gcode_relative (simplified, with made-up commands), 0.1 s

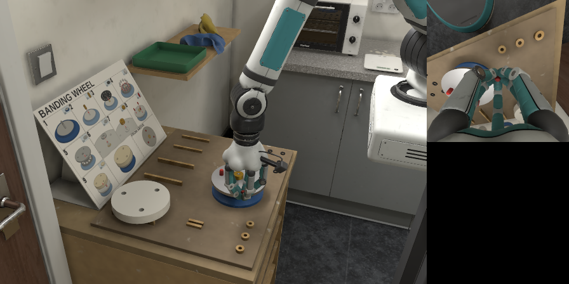R 425 203 944, -1 0 -100, 96 27 -1, 6, tips 0 -11 146, 10 -3 147, 7 9 147, -6 9 146, -11 -3 146. Base. Camera 231 990 1562, 28 -81 -51, -94 -34 2

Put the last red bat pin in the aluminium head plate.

G91 G1 X4.2 Y-16.9 Z-0.9 A0.2 B0.1 C2.2 S2.6
M100 (index) 1.0 1.0 0.2
